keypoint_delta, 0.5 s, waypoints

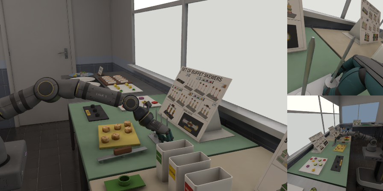R 87 442 951, 28 91 31, 76 -2 -65, 14, tips 13 20 105, 13 57 105, 5 37 62. Base. Camera 473, 0 25 97, 100 1 0

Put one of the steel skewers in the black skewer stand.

R500500500511499491489500509t500510497i501490497m500500497 B500500500
